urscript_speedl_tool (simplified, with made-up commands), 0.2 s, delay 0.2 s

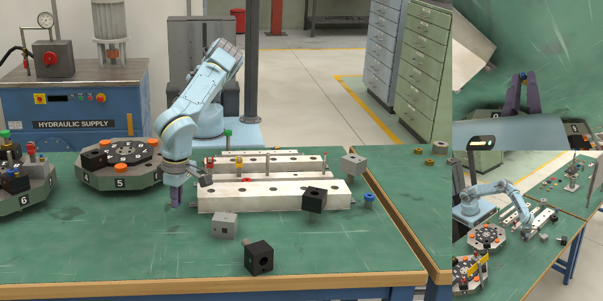R -126 611 1080, -4 100 -3, -38 -5 -92, 11. Base. Camera 655, 0 40 92, 100 0 0

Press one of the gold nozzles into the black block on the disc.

speedl(in_tool([-0.206, -0.007, -0.137, -0.28, 1.11, 0.30]), a=5)
rq_move(255)
set_base([0.000, 0.000, 0.00])
